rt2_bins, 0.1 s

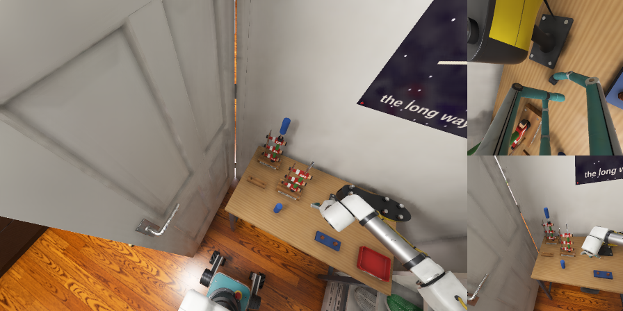R 633 -282 60, 48 -12 -87, -84 21 -50, 50, tips 0 37 166, 24 14 199, -25 15 199. Base. Camera 211 19 986, 46 21 -86, 40 -91 -1

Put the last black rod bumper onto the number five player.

0 128 128 128 128 128 128 176 128 129 126 128 128 128 128 128 128 128 128 128
